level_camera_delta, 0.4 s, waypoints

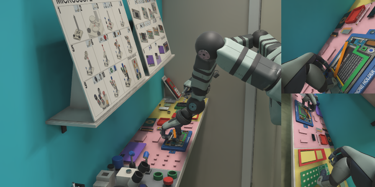R 228 505 1572, 0 100 -1, -95 0 -31, 22, tips 14 16 90, 13 63 92, 5 37 62, -8 34 56. L 92 576 1240, -6 100 2, 92 7 -39, 7, tips 14 -26 90, 15 -54 92, 5 -36 62, -8 -34 56. Base. Camera 591, -1 28 96, 100 5 0

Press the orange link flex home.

R500500500500500500499t500500500i500499500m500500500r500500500 L500493503500499501500t500500500i500500500m500500500r500500500 B500500500
